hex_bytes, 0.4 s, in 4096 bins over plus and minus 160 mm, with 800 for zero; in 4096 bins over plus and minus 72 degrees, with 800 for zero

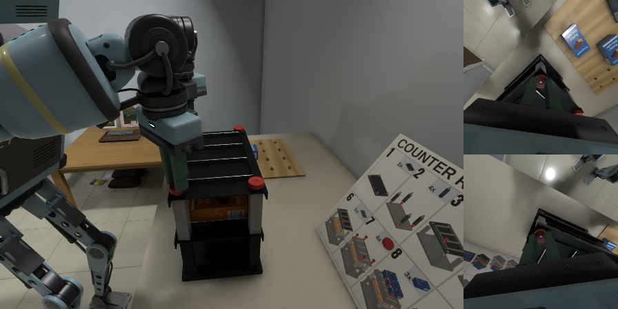R -97 235 341, 0 100 1, -68 0 74, 17. L -121 235 583, 0 100 0, 77 0 64, 17. Base. Camera 1307, -1 48 88, 100 2 0

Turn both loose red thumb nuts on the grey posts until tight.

8008057C68038033CAD828007FD7D58037FC3BED8F800800800
